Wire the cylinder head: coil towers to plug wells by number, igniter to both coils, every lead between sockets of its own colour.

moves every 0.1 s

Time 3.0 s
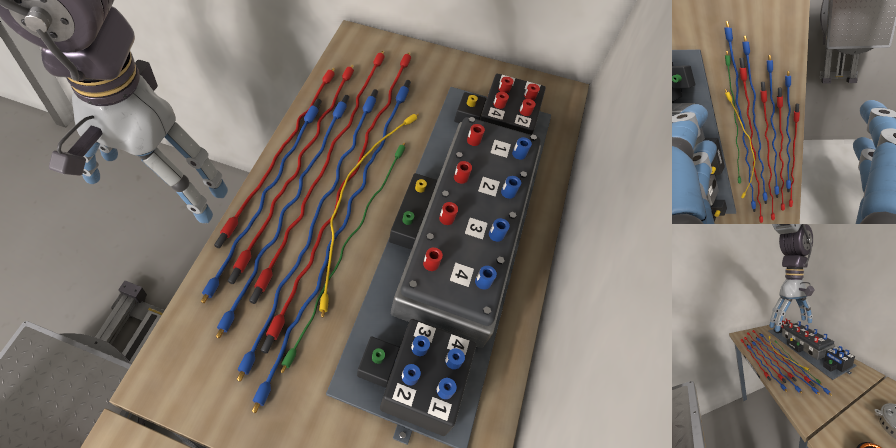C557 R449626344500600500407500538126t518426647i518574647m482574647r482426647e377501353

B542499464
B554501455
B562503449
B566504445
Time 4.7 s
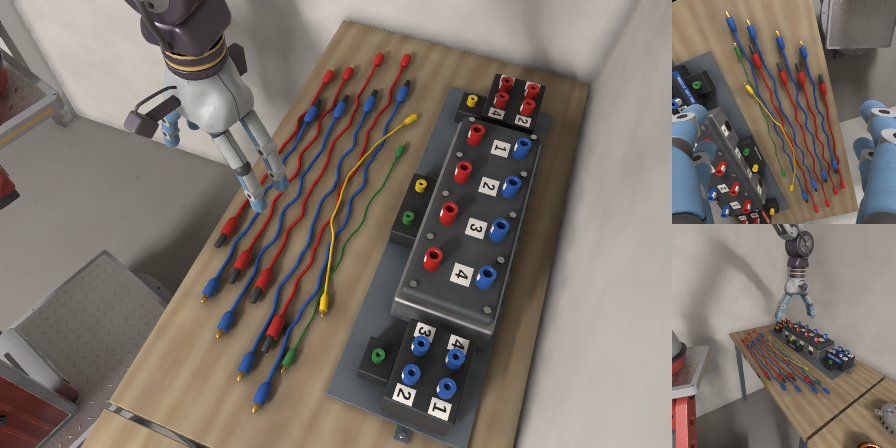C557 R468626353500600500424500565126t518426647i518573647m482573647r482427647e403501383

R514498522503506499500t500508500i500492500m500492500r500508500
R516500526506512499500t500510500i500490500m500490500r500510500
R516500526508516498500t500510500i500490500m500490500r500510500
R514501523509517498500t500508500i500490500m500490500r500510500
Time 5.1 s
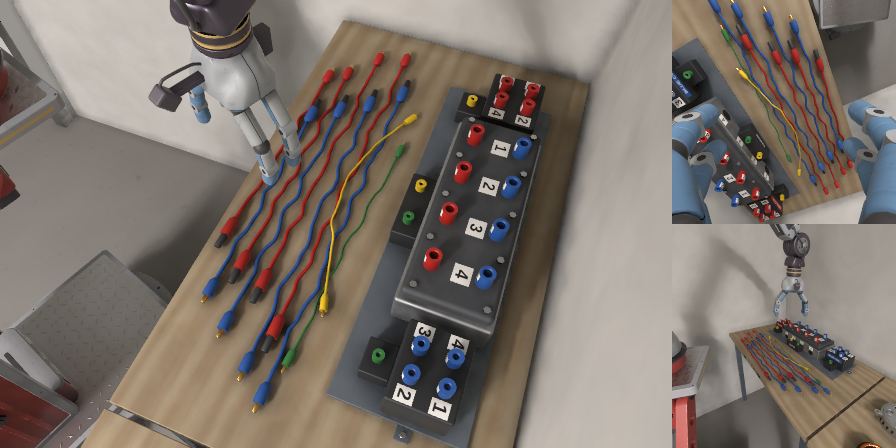C557 R475625362502600507433496575107t518438647i518562647m482562647r482438647e406502385

R511501521510518499500t500506500i500490500m500490500r500510500
R511502521510518500500t500505500i500489500m500489500r500511500
R511502520510519500500t500506500i500489500m500489500r500511500
R512502521510518500500t500507500i500489500m500489500r500511500
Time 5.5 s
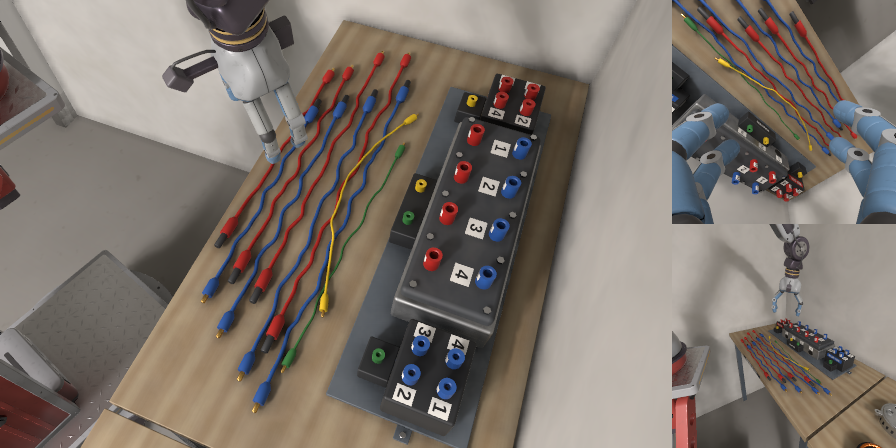C557 R480626371506598519454486588087t518446647i518549647m482549647r482451647e408503385

R512502520510518500500t500508500i500489500m500489500r500511500
R512501521510518501500t500508500i500489500m500489500r500511500
R512501521511518501500t500508500i500489500m500489500r500511500
R512502521511518502500t500508500i500489500m500489500r500511500
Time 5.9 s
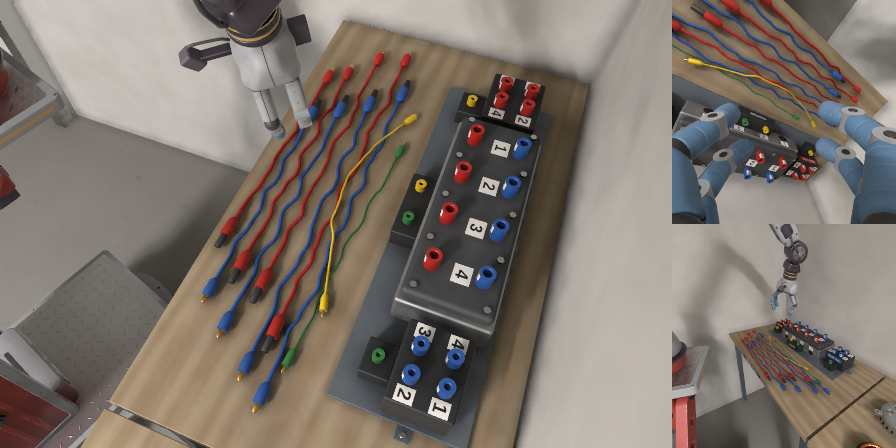C557 R485626380512595530478473594064t518456647i518536647m482536647r482464647e410504385

R512502521511518502500t500508500i500488500m500488500r500512500
R513501521510518503500t500509500i500488500m500488500r500512500
R513501521510518503500t500510499i500494499m500494499r500506499
R513501521511518503500t500511499i500494499m500494499r500506499
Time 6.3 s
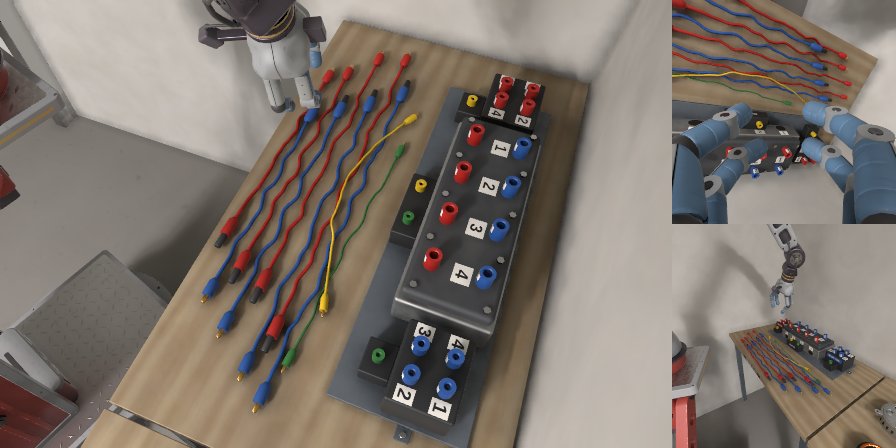C557 R491627388517590539503460591040t518467647i518523647m482523647r482477647e413506386

R512501521511517504500t500511500
R513501521511517504500t500503500i500495499m500495499r500505499
R513501521511517504500t500514495i500476491m500476491r500524491
R513501520511517504500t500502500i500500501m500500501r500500501
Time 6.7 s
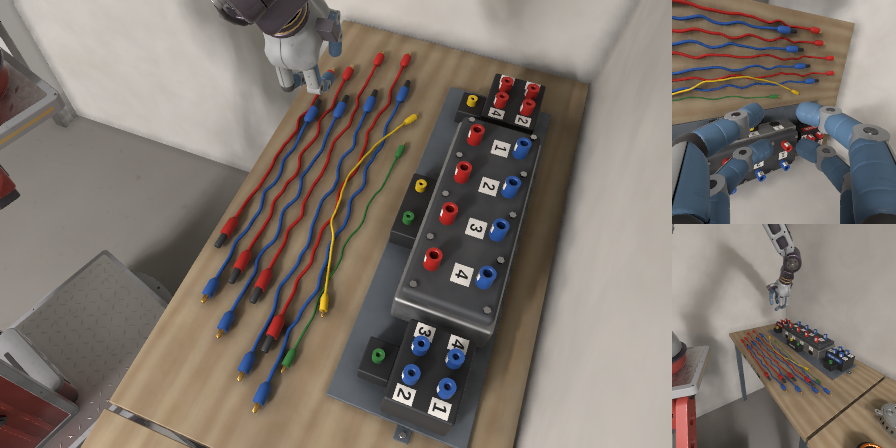C557 R497627397524585548527447581020t518478645i518514644m482514644r482486644e416508387

R513501520511517505500t500501500i500501501m500501501r500499501
R514500521511517506500t500497503i500512504m500512504r500488504
R513500520511517506500t500500501
R514500520511516505500
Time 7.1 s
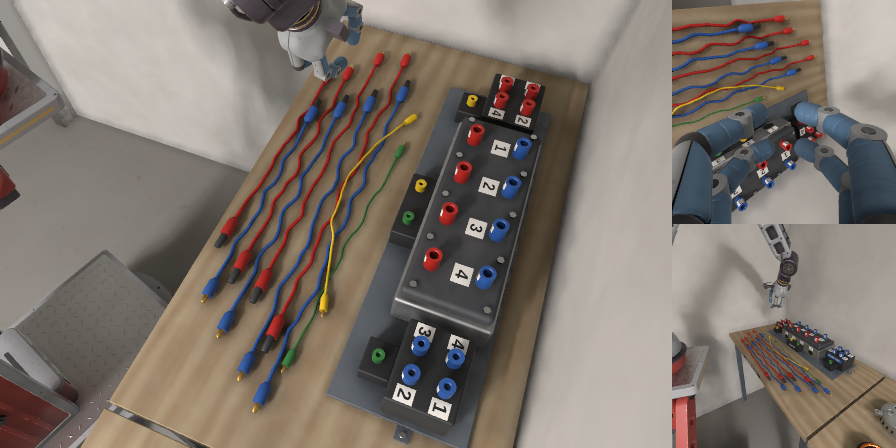C557 R503627405530579554548439563022t518479647i518518646m482518646r482482646e419510388

R514501520512516506500
R514501520512516506500
R514500519512516506500
R514500519511516506500
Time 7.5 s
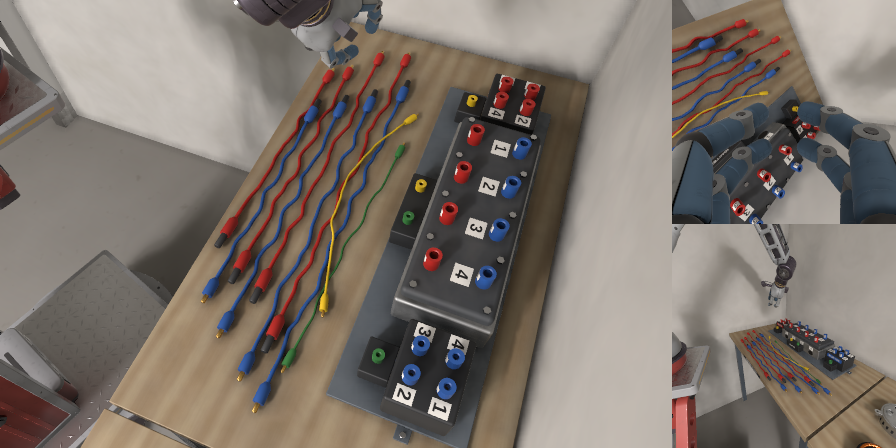C557 R509627413537572559565435539023t518480647i518520646m482520647r482480647e423512390

R514501519511516507500
R514500519512516507500
R514500519512515507500
R515501519512515507500
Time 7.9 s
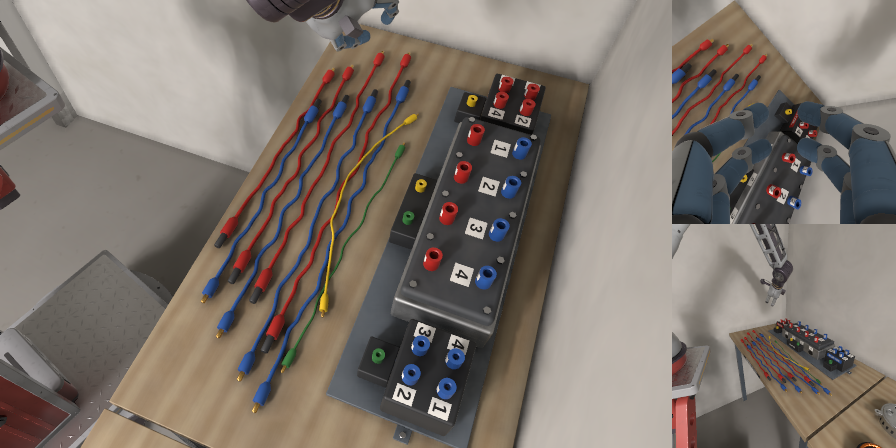C557 R515627421543566561577438513023t518480647i518520647m482520647r482480647e426514393

R515501518512515508500
R515501518513515508500
R514501518513515507500
R514502518512515507500
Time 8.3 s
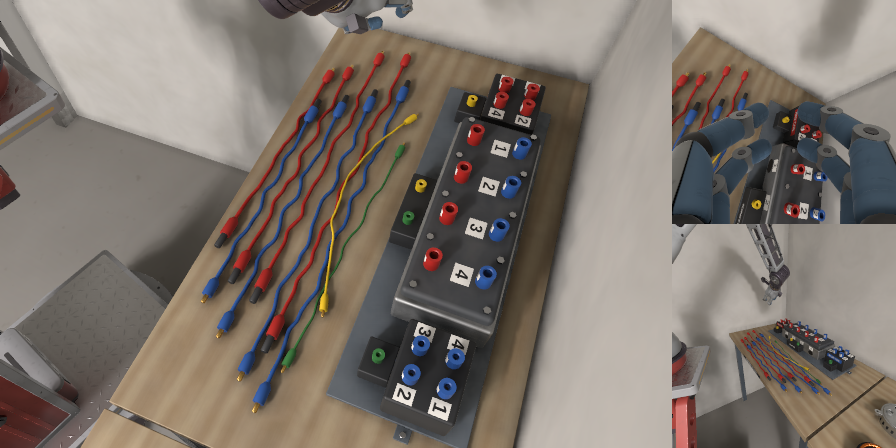C557 R522628428550560562583446486023t518480647i518520647m482520647r482480647e430517396

R514502518512515508500
R515502517512515508500
R514503517513514508500
R514503517513514508500
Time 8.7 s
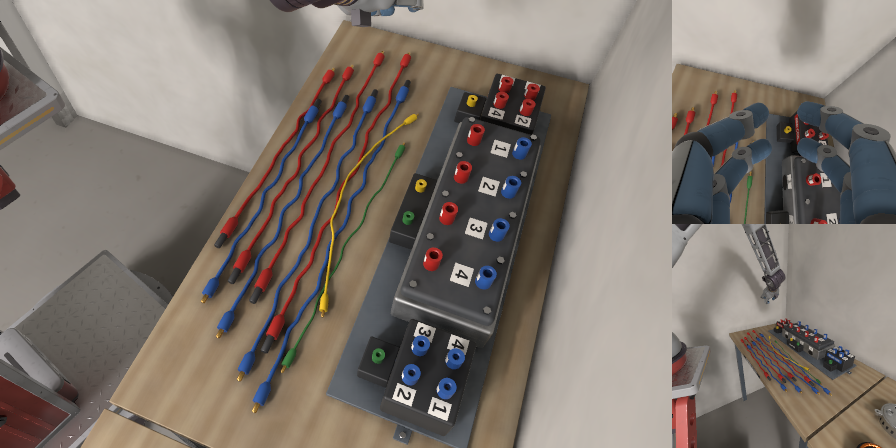C557 R528629435557555561582460460023t518480647i518520647m482520647r482480647e433520400

R514503517513514508500
R514504517513514508500
R514506516513514508500
R514507515513514508500
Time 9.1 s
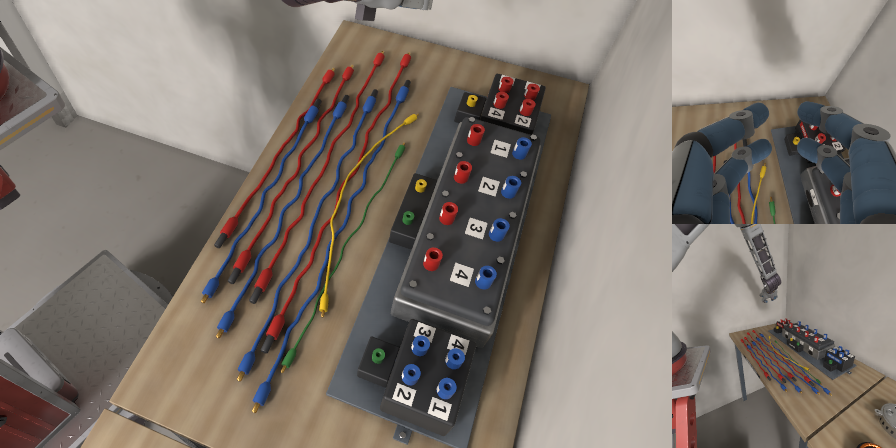C557 R534630441563551559576478438023t518480647i518520647m482520647r482480647e436523404

R513508514512514508500
R511509512512513507500
R507509508509509506500
R504508504506506504500
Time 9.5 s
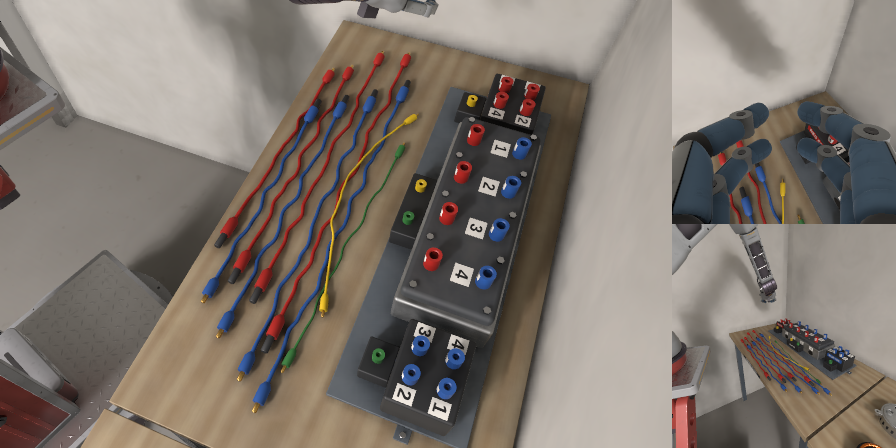C557 R539634446568548556565496424023t518480647i518520647m482520647r482480647e440527408

R502504501
R500502500
hold
hold
